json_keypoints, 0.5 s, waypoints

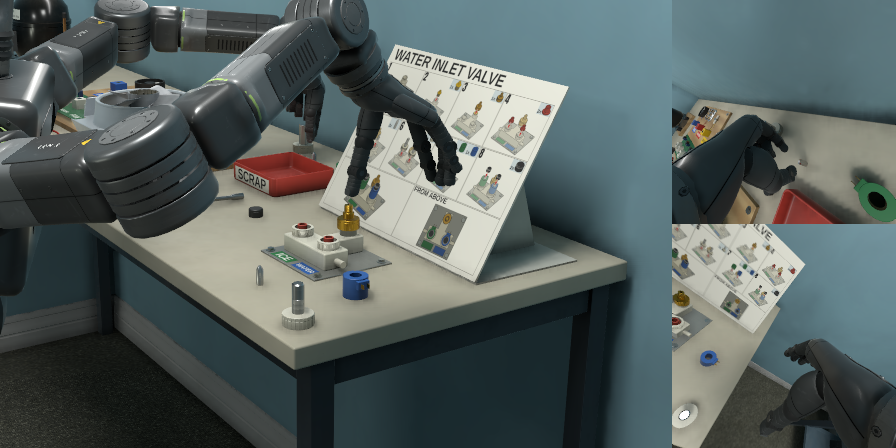R 533 -203 202, 0 0 -100, 92 38 0, 96, tips 15 -12 123, 21 106 124, 4 106 125, -13 107 122, -28 104 102. L 546 606 66, -2 0 -100, -27 -96 1, 12, tips 15 -28 124, 15 -67 126, 7 -44 74, -10 -40 66, -21 -39 59. Camera 261 -1452 564, 15 94 -31, 99 -16 1
{"right": {"points": [532.4, -203.2, 321.8, 479.0, -225.3, 201.7, 586.2, -180.9, 201.9], "thumb": [15.0, -12.0, 123.1], "index": [21.1, 105.6, 124.2], "middle": [4.0, 106.3, 125.3], "ring": [-12.5, 106.7, 121.6], "little": [-28.1, 104.4, 102.2]}, "left": {"points": [547.6, 606.6, 185.7, 541.1, 590.8, 65.8, 549.9, 621.9, 65.6], "thumb": [15.1, -27.7, 124.0], "index": [15.4, -66.6, 125.5], "middle": [6.5, -43.5, 73.6], "ring": [-9.6, -40.3, 65.6], "little": [-21.4, -39.3, 59.1]}}

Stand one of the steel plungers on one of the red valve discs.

{"right": {"points": [532.5, -203.6, 321.6, 479.0, -225.5, 201.5, 586.2, -181.2, 201.7]}, "left": {"points": [550.3, 609.6, 180.6, 545.4, 594.2, 60.6, 554.1, 625.8, 60.7], "thumb": [15.3, -28.1, 124.0], "index": [15.3, -66.4, 125.5], "middle": [6.5, -43.6, 73.1], "ring": [-9.6, -40.4, 65.4], "little": [-21.0, -39.3, 59.0]}}
